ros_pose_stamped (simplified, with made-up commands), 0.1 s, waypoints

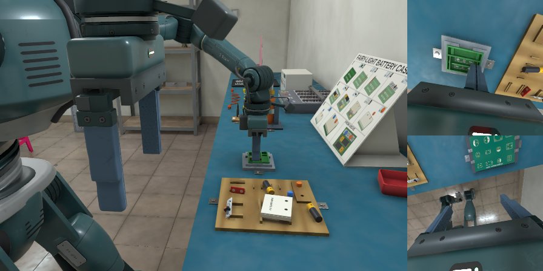R 331 -252 1045, 0 0 -100, 0 -100 0, 110. L 478 274 836, 1 0 -100, -1 -100 0, 1. Base. Camera 432 -526 1172, -11 94 -33, 99 11 -2
right_pose: {position: {x: 0.3313, y: -0.2524, z: 1.0453}, orientation: {x: 1.000, y: 0.000, z: 0.000, w: 0.000}}
right_gripper: {position: 0.1100}
left_pose: {position: {x: 0.4781, y: 0.2741, z: 0.8356}, orientation: {x: -1.000, y: 0.005, z: -0.003, w: 0.001}}
left_gripper: {position: 0.0006}
base: {forward: 0.0000, left: 0.0000, turn_left: 0.000}

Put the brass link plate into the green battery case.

right_pose: {position: {x: 0.3315, y: -0.2523, z: 1.0451}, orientation: {x: 1.000, y: 0.000, z: 0.000, w: 0.000}}
left_pose: {position: {x: 0.4785, y: 0.2738, z: 0.8345}, orientation: {x: -1.000, y: 0.000, z: -0.003, w: 0.000}}
left_gripper: {position: 0.0126}
base: {forward: 0.0004, left: 0.0002, turn_left: 0.000}
